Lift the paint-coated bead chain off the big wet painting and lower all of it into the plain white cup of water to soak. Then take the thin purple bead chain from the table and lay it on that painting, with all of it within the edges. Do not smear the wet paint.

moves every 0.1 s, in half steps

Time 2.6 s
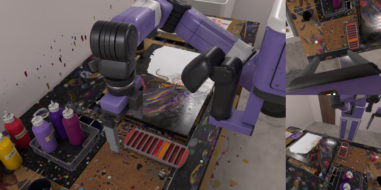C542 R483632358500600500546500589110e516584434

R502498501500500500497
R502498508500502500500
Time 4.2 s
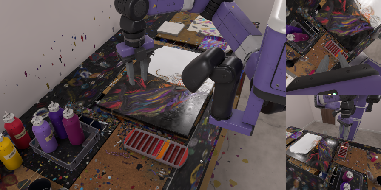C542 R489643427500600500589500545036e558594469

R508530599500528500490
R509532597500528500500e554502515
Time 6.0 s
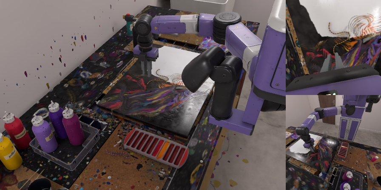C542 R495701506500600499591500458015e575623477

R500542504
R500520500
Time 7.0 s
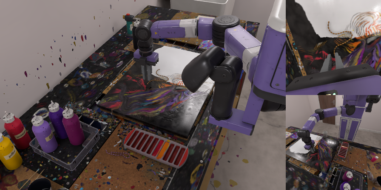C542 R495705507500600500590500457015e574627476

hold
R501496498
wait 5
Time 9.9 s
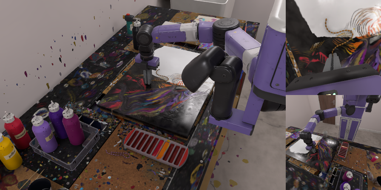C542 R496710506500600500590500457004e575629476

R539448516
R552440506
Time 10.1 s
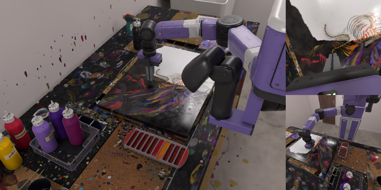C542 R500705508500600500590500457004e579626477

R555440492
R557438489
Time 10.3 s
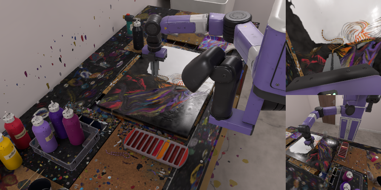C542 R506699507500600500590500457004e586622478

R557438489
R554438499
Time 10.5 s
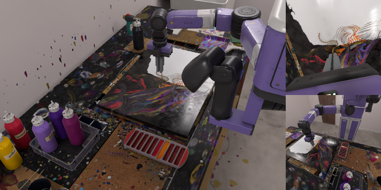C542 R513692506500600500590500457004e593618477

R547440511
R526440527
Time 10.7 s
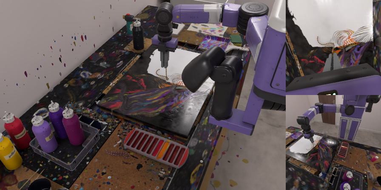C542 R518686507500600500590500457004e598615477

R504438537
R478438538
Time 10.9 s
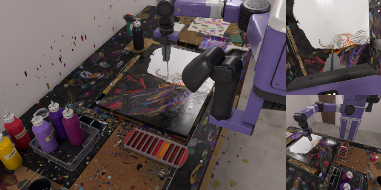C542 R519681510500600500590500457004e597611477

R461438533
R454440529
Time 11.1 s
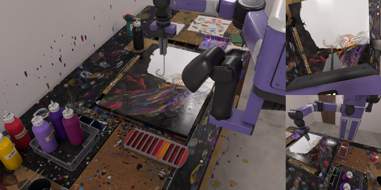C542 R516674514500600499590500457004e590608477

R454440529
R465438537
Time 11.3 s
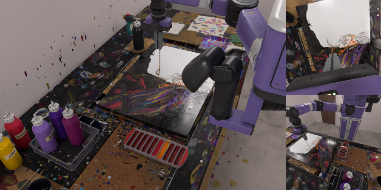C542 R509666519500600499590500457004e583605476

R479438545
R501438547
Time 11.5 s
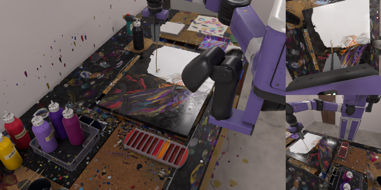C542 R507661523500600499590500457004e576602475

R518440545
R530438533
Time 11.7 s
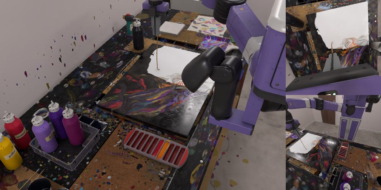C542 R509653529500600499590500457004e572599474

R536438518
R543440501
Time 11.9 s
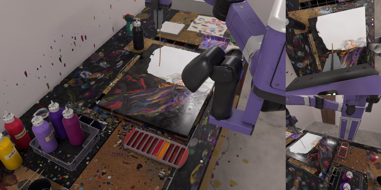C542 R511648531500600499590500457004e572596473

R549442487
R556448467
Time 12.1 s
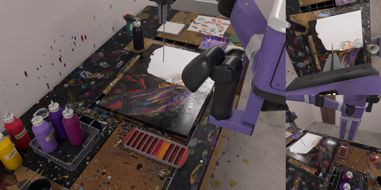C542 R518641530500600500590500457004e578593473

R562456452
R568468437
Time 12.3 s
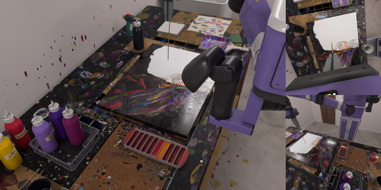C542 R524636525500600500590500457004e588590473

R572478422e613492488
R574488415e615496480
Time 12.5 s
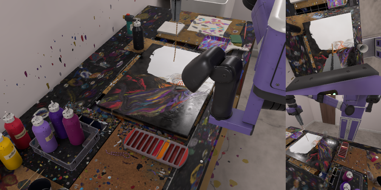C542 R532634517500600501590500457004e600588471

R575496416e606496475
R575498416e599498471
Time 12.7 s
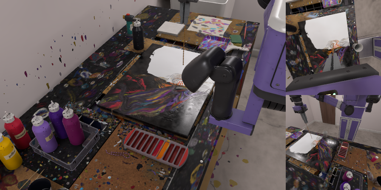C542 R540633508500600501590501457004e612588468

R574498415
R574498415
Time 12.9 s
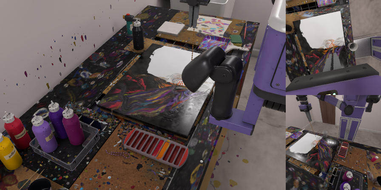C542 R548633499500600501590501457004e623587464

R574498415
R574498415
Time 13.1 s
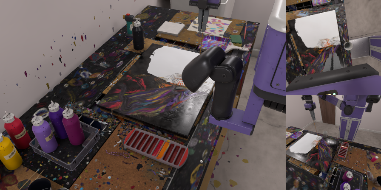C542 R554633493500600501590501457004e633587459

R573498417
R566498425
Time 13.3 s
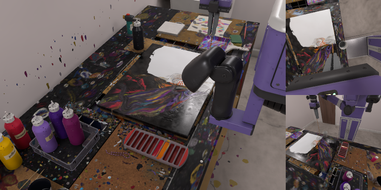C542 R564633482500600501590500457004e642588454

R558498434
R548500444
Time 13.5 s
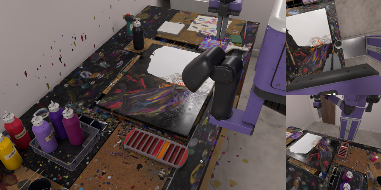C542 R571633474500600501590500457004e649589448

R537500455e540502463
R529498466
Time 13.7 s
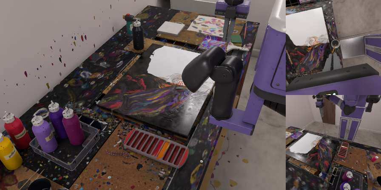C542 R575634469500600500590500457004e653589444

R521496475
R510498487
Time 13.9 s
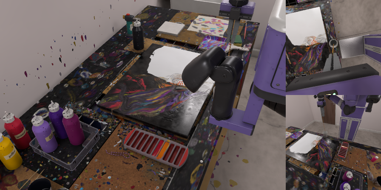C542 R578633467500600500590500457004e655589442

R503498495500500500500
hold
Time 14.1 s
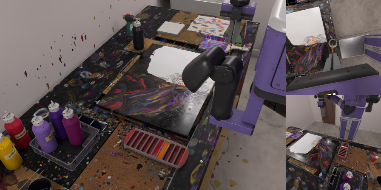C542 R578633466500600500590500457004e656590441

hold
hold
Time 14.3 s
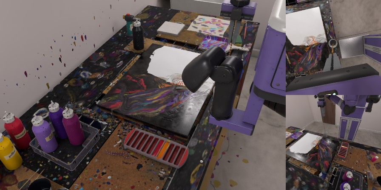C542 R578633466500600500590500457004e656590441

hold
hold
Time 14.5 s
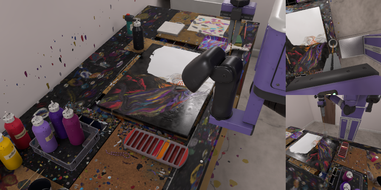C542 R578633466500600500590500457004e656590441

hold
hold
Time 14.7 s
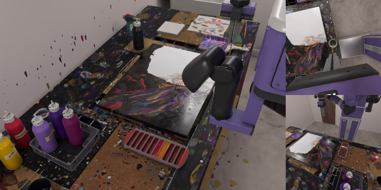C542 R578633466500600500590500457004e656590441

hold
hold
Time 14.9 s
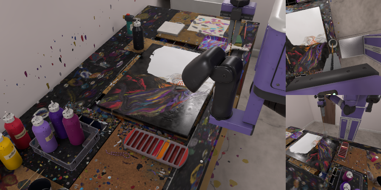C542 R578633466500600500590500457004e656590441

hold
hold
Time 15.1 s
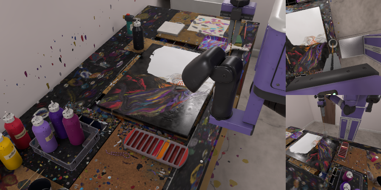C542 R578633466500600500590500457004e656590441

hold
hold
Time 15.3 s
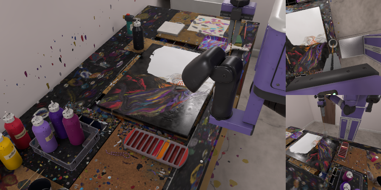C542 R578633466500600500590500457004e656590441

hold
hold
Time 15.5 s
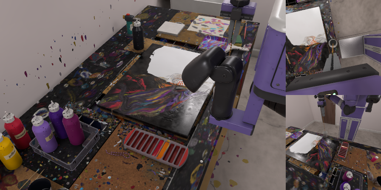C542 R578633466500600500590500457004e656590441

hold
hold
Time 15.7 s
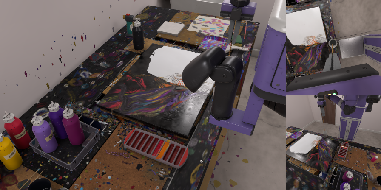C542 R578633466500600500590500457004e656590441

hold
R500512500
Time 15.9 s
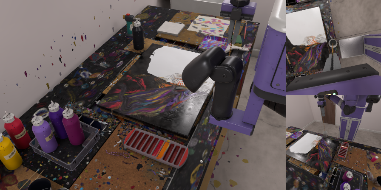C542 R578633466500600500590500457004e656590441

R498528499
R498552499
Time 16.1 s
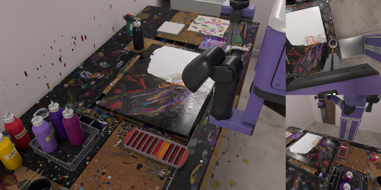C542 R578637466500600500590500457004e656592442

R498574499
R498592499
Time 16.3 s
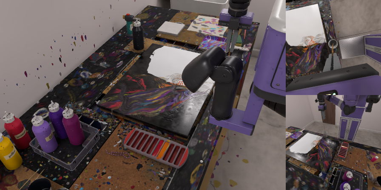C542 R578645466500600500590500457004e657596443

R498600499
R498602499e511560504
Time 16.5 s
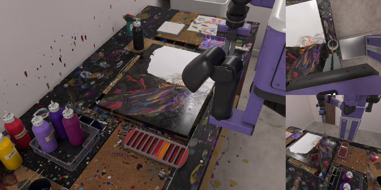C542 R578653467500600500590500457004e658604444

R501598498e508558502
R501594498e506556501
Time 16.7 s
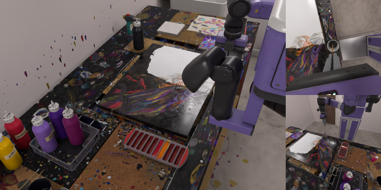C542 R578668467500600500590500457004e659610444

R500590500
R501584505
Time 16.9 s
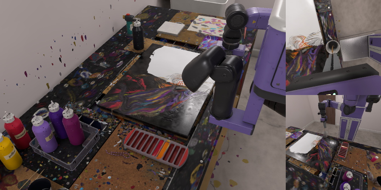C542 R578678467500600500590500457004e660616444

R505578512
R508572514
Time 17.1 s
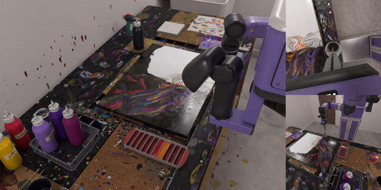C542 R578687468500600500590500457004e660622444

R506568513
R505564507
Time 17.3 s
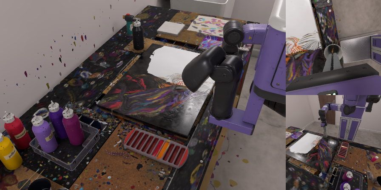C542 R579695470500600500590500457004e660627444

R502560504
R500546500
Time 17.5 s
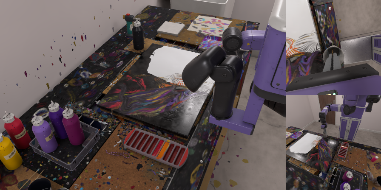C542 R579702470500600500590500457004e660631443

R498530499500500500507
R500514500
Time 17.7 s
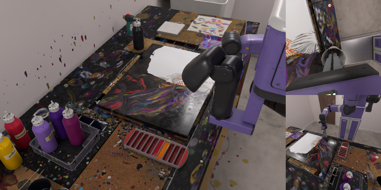C542 R579706470500600500590500457004e660633443

hold
hold
